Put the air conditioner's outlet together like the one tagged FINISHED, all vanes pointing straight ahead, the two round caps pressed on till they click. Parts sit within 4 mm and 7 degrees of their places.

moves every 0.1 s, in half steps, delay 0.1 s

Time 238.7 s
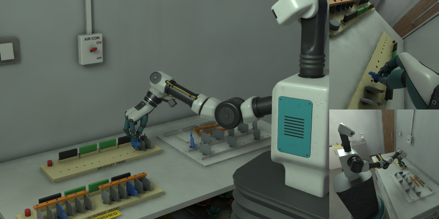C521 R477686669488599504415492448000t515540625i525552626m506554625r490543556l478542551e562644631

R500514496
R501506497
hold
R501496497
hold
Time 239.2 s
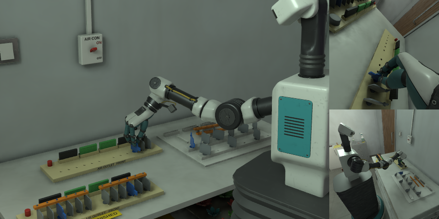C521 R477689670488599505415492448000t516540625i525552626m507554625r490543556l478542551e562644631

Rt502513495i497493497m499494497
Rt501505499i499498499m500498499
Rt500499500i500501500m500501500
Rt500497500i501503500m500503500
Rt500495500i500505500m500505500
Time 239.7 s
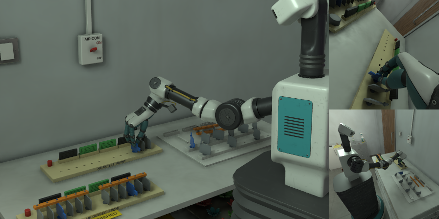C521 R477689670488599505415492448002t515538625i525554626m507556625r490543556l478542551e562644631

Rt500493500i500510500m500507500r500498504l500498503
Rt500496500i499506500m500504500r500499504l500499503
Ri499502499m499501500r500498507l501498505
R503494497l501499502
R504476498r500500504l500500502
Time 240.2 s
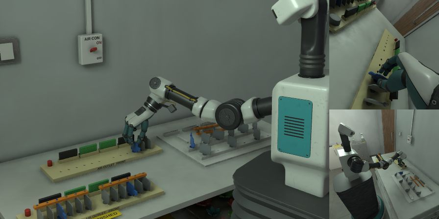C521 R477689669488599505415492448013t515533625i524560625m506561625r490540563l478540555e562644631

R509456500r500500502l500500502
R529440511r500500502
R553440520499502498500l500500502
R576450532499504498500r500500501
R591466540497506499500r500500501
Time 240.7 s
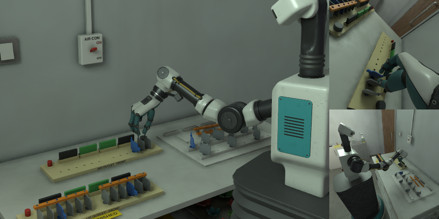C521 R487677674488599505414492449013t515533625i524560625m506561625r490541565l478540558e567649633

R599484545497508499500l501500501
R600492547497508497500
R601498544497508497500
R599498545499508498500l500499501
R599500545499508498500
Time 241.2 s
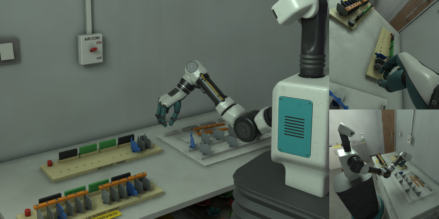C521 R513675687489599504411492456013t515533625i524560625m506561625r490541566l479540559e585660643

R599498545497510497500
R601498544497510497500
R601498544497510497500
R602500546497510497500
R600498547497510499500
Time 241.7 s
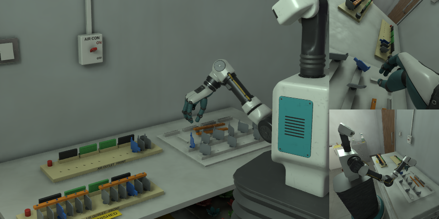C521 R539676699492600502407493464013t515533625i524560625m506561625r490540566l478539560e609663654

R600498547497510499500
R602498546497510499500
R601498544497510499500
R601498544499510498500
R599498545498510496500
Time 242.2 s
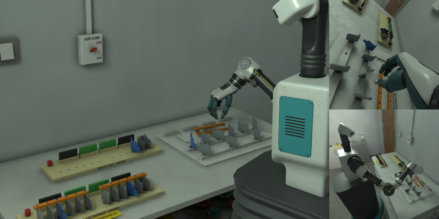C521 R565676712493600501404493473013t515533625i524560625m506561625r490540566l478539560e637655662

R599498545497508497500
R599500545497508499500
R601500544499508498500
R593502541499506498500
R585504538499504498500
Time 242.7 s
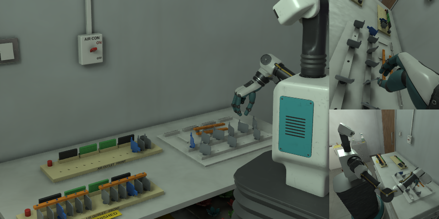C521 R591677725494600500402494480013t515533625i524560625m506561625r490540566l478539560e656642664

R565510528500504500500
R548512518
R526508508
hold
hold
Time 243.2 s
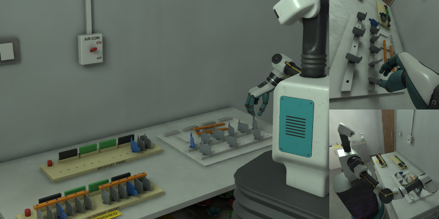C521 R602680730494600499402494482013t515533625i524560625m506561625r490540566l478539560e659639665

hold
hold
R500516496
R500534496
R500540496498502501500
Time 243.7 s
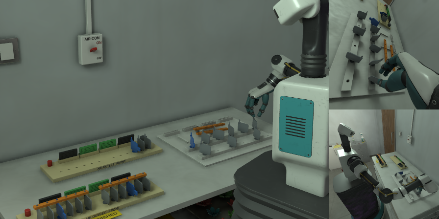C521 R602684730494600499402494482013t515533625i524560625m506561625r490540566l478539560e658641664

R500530496
R500516496500500500500
hold
hold
hold
Rt500507499i500496500m500495500
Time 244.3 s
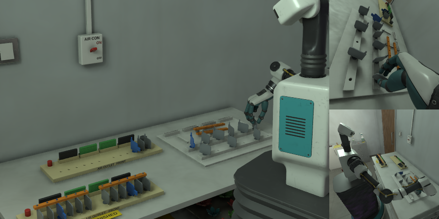C521 R601688730494600499402494482013t515533625i524560625m506561625r490540566l478539560e657643664

hold
Ri500496501m500495500
Rt500504500i500496500m500495500
Ri500495500m500495500
Rt500501499i500498499m500499499
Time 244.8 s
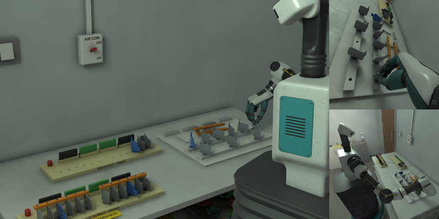C521 R601688730494600499402494482001t515539625i524555626m506554626r490540566l478539560e657643664

Rt501508496i499496498m500497497r500500498l501500498
Rt501514494i498494497m500495496r500500497
R501492497t501515495m499494497l501500497
R500484496i499494498r500500497
R500476496m499494497r500500497l501500497
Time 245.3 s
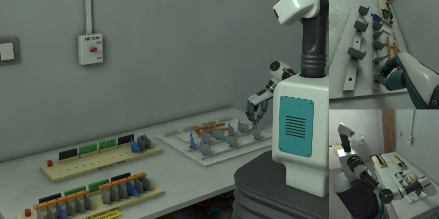C521 R602688730494600499402494482000t515541624i523554625m506554625r490540563l479539557e657643664

R500470496r500500497
R498458495i498493497r500500497l500500498
R490444493r500500497l500500498
R470436487500498500500
R443438475r500501498l500501498
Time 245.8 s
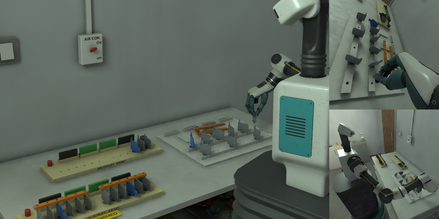C521 R599676729494600499402494482000t515541624i523554625m506554625r490540559l479539553e658639665

R419450466500496500500
R402462459500494500500
R393476458500492500500r499501499l500501499
R393484458500492500500
R393486456500490500500
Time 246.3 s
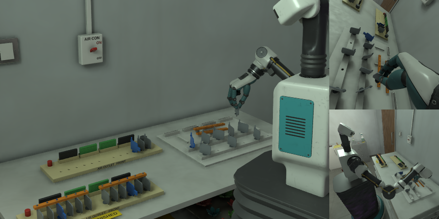C521 R574668719494600498403494476000t515541624i523555625m506554625r490541557l478541551e640648666

R393488456500490500500r500501499l500501499
R393488456502490499500
R393488456502490499500
R393488456501490502500
R395488457501490502500
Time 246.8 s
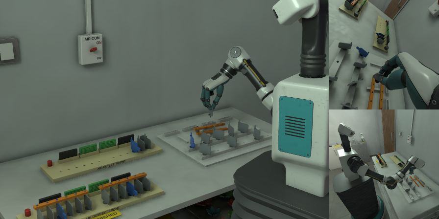C521 R549666709495600498405495469000t515541624i523555625m506554625r490542556l478542551e617654663

R393488458500490500500
R393488456500490500500
R393488456502492499500
R395490457502492499500
R396494459501492502500
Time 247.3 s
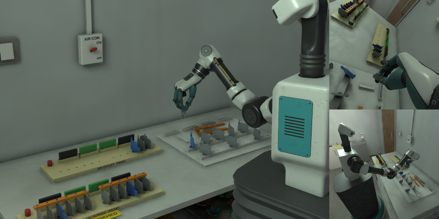C521 R518664698496600497409495460000t515541624i523555625m506554625r490542556l478542550e584648653

R403500460501494502500
R422510467503496501500
R445522476
R471524485
R490510493
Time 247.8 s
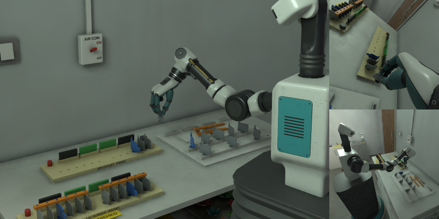C521 R501668691496600498410495457000t515541624i523555625m506554625r490542556l478542550e573642647

hold
R501496497
hold
hold
B500501501
B501504511
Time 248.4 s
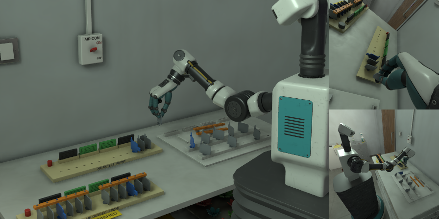C521 R500669690495600498410495457000t515541624i523555625m506554625r490542556l478542550e572642646

B503511528
B505517544
B506520550
B505518546
B504513532
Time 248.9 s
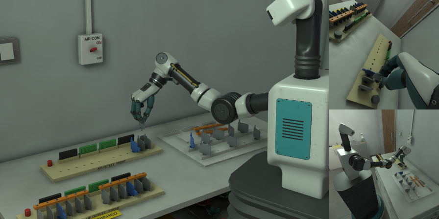C521 R480669674495600497415495447000t515541624i523555625m506554625r490542556l478542550e556642638

hold
hold
hold
hold
hold
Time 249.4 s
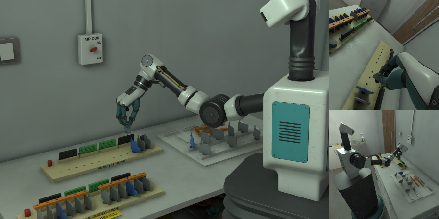C521 R472669666495600497418495442000t515541624i523555625m506554625r490542556l478542550e550642634

hold
hold
hold
hold
hold
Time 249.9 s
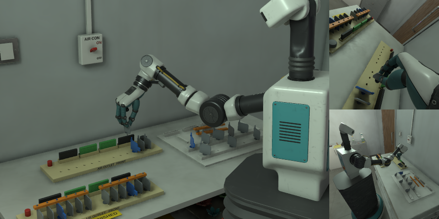C521 R471669665495600497418495442000t515541624i523555625m506554625r490542556l478542550e549642634

R503520497497494503500
R503546497495490504500
R504568498
R501572497499496503500t501513494i499494498r500501500
R501562497
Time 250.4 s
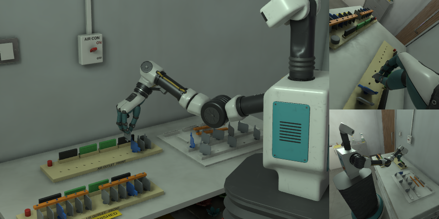C521 R471677665494600495421492439000t515541624i523555625m506554625r490542556l478542550e551643634

R501544497500500500500
R503528497
R502518495
hold
R501500497
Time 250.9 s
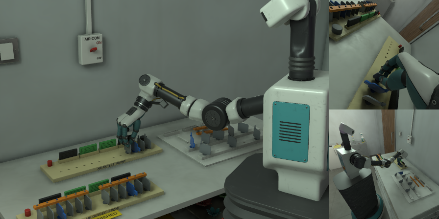C521 R471690665494600494422491439000t515541623i523555625m506554625r490543556l478542550e551645634

hold
hold
Rt501510497i499495498m500495498
Rt500503499i500498499m500498499
Rt500499500i500501500m500501500
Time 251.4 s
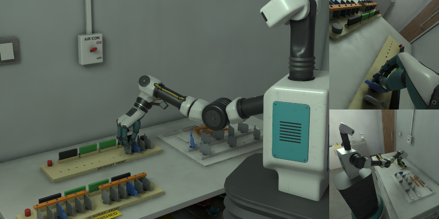C521 R471690665494600494422491439000t515540623i523555625m506554625r490543556l478542550e551645634

Rt500497500i500504500m500503500
Rt500497500i500504500m500504500
Ri500503500
Rt500498500i500502500m500503500r500499502l500499501
Rt500498500m500502500r500500504l501498505
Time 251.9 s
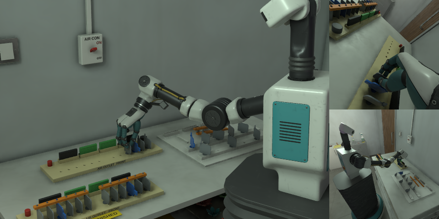C521 R471690665494600494422491439007t515536623i523559625m506558625r490543556l478542551e551645634

R503492497t500497500i500501500m500502500r500499504l500498504
R505476498t500498501r500498506l500500504
R511456500t500498501r500498505l500499504
R529440507r500499504l501499504
R552438514
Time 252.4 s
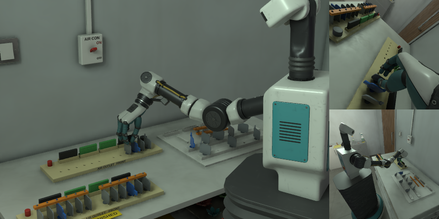C521 R474683666493600494422491439012t515533624i523560625m506560625r490540564l478539558e553647634

R579452524502502499500r500500502l501500502
R596468527l500500501
R606484531499502498500
R607492533499502498500
R606498531
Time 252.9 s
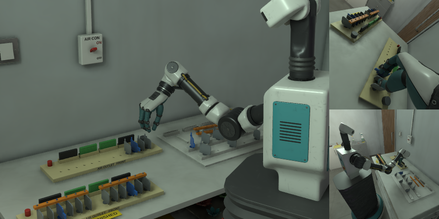C521 R498676674494600496420492440012t515533624i523560625m506560625r490540566l478539560e572659643

R606500531499502498500
R607500533501502497500
R604500532501502497500
R606500531
R604500530499502498500
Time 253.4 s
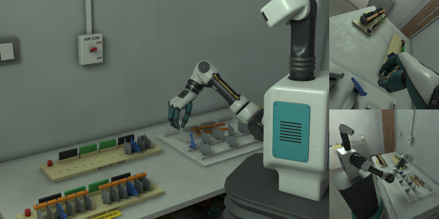C521 R525677683495600497419494441012t515533624i523560625m506560625r490540566l478539560e601660655

R599502530
R588506526500502500500
R571510521
R548512514
R525510506
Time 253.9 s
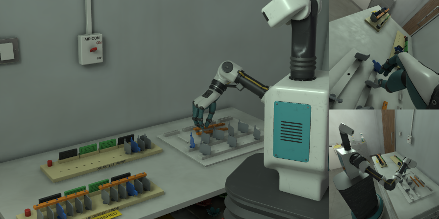C521 R545679690495600497419494442012t515533624i523560625m506560625r490540566l478539560e625651661

hold
R501498497
hold
R501498497
R501514497
R501532497
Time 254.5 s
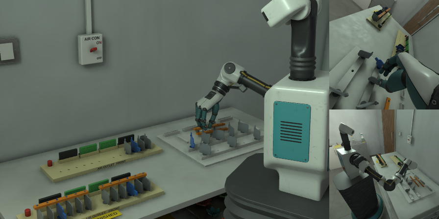C521 R547680690495600497419494442012t515533624i523560625m506560625r490540566l478539560e629650662

R499538498
R500532500
R501516497
hold
R501496497
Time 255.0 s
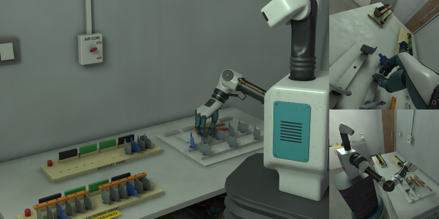C521 R546688690495600496419494442012t515533624i523560625m506560625r490540566l478539560e628653660

hold
Rt500505500i500496500m500496500
hold
Rt500505500i500495500m500496500
Rt500505500i500495500m500496500
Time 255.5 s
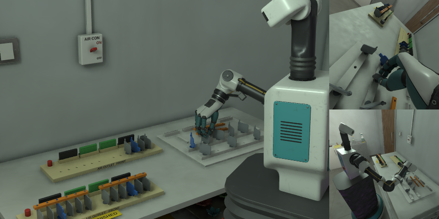C521 R546688691495600497419494442005t515537625i523557625m506557625r490540566l478539560e628653660

Rt500505500i500495500m500496500
Rt500501500i500495500m500495500
Rt501506498i499498499m500499499r500500499
Rt501512495i499496497m500497497r500500497l501501498
Rt502519493i498494497m500495497
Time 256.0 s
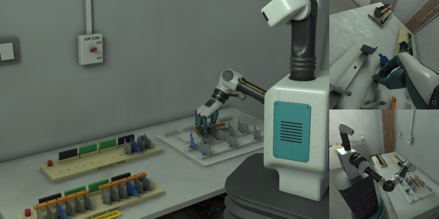C521 R546688691495600497419494442000t515540625i524554626m506555625r490540565l479539559e628653660

Rt502517494i498493497m499493497r500500497l501500497
Rt502515494i498492497r500500497l500500498
R501488497m499492496r500500497l500500498
R501480497r500500497l500500498
R501472497m500493496r500500497l501501498
